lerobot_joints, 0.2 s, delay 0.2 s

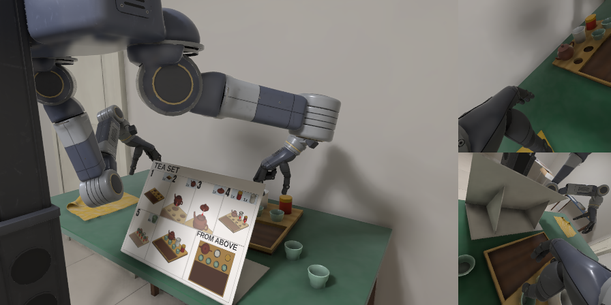R joints 34 77 -92 50 116 -94 -113, 510 -208 149, -1 0 -100, -61 79 0, 52, tips 15 13 125, 24 80 126, 6 80 126, -10 40 66, -22 39 60. L joints -34 20 69 117 9 -98 -45, 423 289 156, 0 0 -100, -98 17 0, 96, tips 15 12 123, 21 -106 124, 4 -106 125, -13 -107 122, -28 -104 102. Torso joints 632. Base. Camera -285 -604 470, 79 56 -22, 58 -81 0
{"right_j1.pos": 34.4, "right_j2.pos": 77.1, "right_j3.pos": -92.2, "right_j4.pos": 50.2, "right_j5.pos": 115.7, "right_j6.pos": -94.4, "right_j7.pos": -112.5, "right_grip.pos": 54, "right_thumb_x.pos": 15.5, "right_thumb_y.pos": 13.1, "right_thumb_z.pos": 124.6, "right_index_x.pos": 23.9, "right_index_y.pos": 80.2, "right_index_z.pos": 125.5, "right_middle_x.pos": 6.5, "right_middle_y.pos": 80.0, "right_middle_z.pos": 125.6, "right_ring_x.pos": -9.7, "right_ring_y.pos": 40.2, "right_ring_z.pos": 66.0, "right_little_x.pos": -21.5, "right_little_y.pos": 38.7, "right_little_z.pos": 59.6, "left_j1.pos": -33.6, "left_j2.pos": 19.6, "left_j3.pos": 69.3, "left_j4.pos": 117.2, "left_j5.pos": 8.9, "left_j6.pos": -98.4, "left_j7.pos": -45.3, "left_grip.pos": 100, "left_thumb_x.pos": 15.0, "left_thumb_y.pos": 12.0, "left_thumb_z.pos": 123.1, "left_index_x.pos": 21.1, "left_index_y.pos": -105.7, "left_index_z.pos": 124.2, "left_middle_x.pos": 4.0, "left_middle_y.pos": -106.2, "left_middle_z.pos": 125.3, "left_ring_x.pos": -12.5, "left_ring_y.pos": -106.9, "left_ring_z.pos": 121.5, "left_little_x.pos": -28.1, "left_little_y.pos": -104.4, "left_little_z.pos": 102.2, "t1.pos": 632.0, "forward.pos": 0.0, "left.pos": 0.0, "turn_left.pos": 0.0}

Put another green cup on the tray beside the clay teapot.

{"right_j1.pos": 48.9, "right_j2.pos": 75.2, "right_j3.pos": -93.1, "right_j4.pos": 62.3, "right_j5.pos": 113.8, "right_j6.pos": -90.8, "right_j7.pos": -106.6, "right_grip.pos": 58, "right_thumb_x.pos": 15.5, "right_thumb_y.pos": 11.1, "right_thumb_z.pos": 124.6, "right_index_x.pos": 23.9, "right_index_y.pos": 82.1, "right_index_z.pos": 125.5, "right_middle_x.pos": 6.5, "right_middle_y.pos": 83.0, "right_middle_z.pos": 125.6, "right_ring_x.pos": -9.7, "right_ring_y.pos": 40.2, "right_ring_z.pos": 66.1, "right_little_x.pos": -21.0, "right_little_y.pos": 38.8, "right_little_z.pos": 59.0, "left_j1.pos": -33.7, "left_j2.pos": 19.5, "left_j3.pos": 69.3, "left_j4.pos": 117.2, "left_j5.pos": 8.9, "left_j6.pos": -98.4, "left_j7.pos": -45.3, "left_grip.pos": 100, "left_thumb_x.pos": 15.0, "left_thumb_y.pos": 12.0, "left_thumb_z.pos": 123.1, "left_index_x.pos": 21.1, "left_index_y.pos": -105.7, "left_index_z.pos": 124.2, "left_middle_x.pos": 4.0, "left_middle_y.pos": -106.2, "left_middle_z.pos": 125.3, "left_ring_x.pos": -12.5, "left_ring_y.pos": -106.9, "left_ring_z.pos": 121.5, "left_little_x.pos": -28.2, "left_little_y.pos": -104.4, "left_little_z.pos": 102.2, "t1.pos": 631.9, "forward.pos": 0.0, "left.pos": 0.0, "turn_left.pos": 0.0}
